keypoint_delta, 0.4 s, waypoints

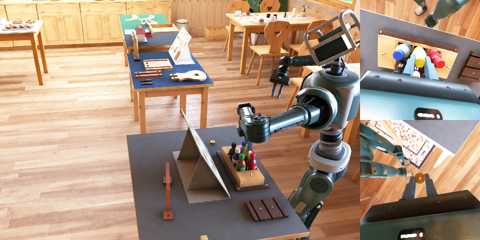R 574 840 1872, -26 88 -40, -85 0 53, 24. L 348 917 1440, 20 98 4, 20 0 -98, 24. Base. Camera 1904, 1 47 88, 100 -1 0

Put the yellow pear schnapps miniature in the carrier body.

R500500500480499512521499487 L500518500503500486498500513 B500500500
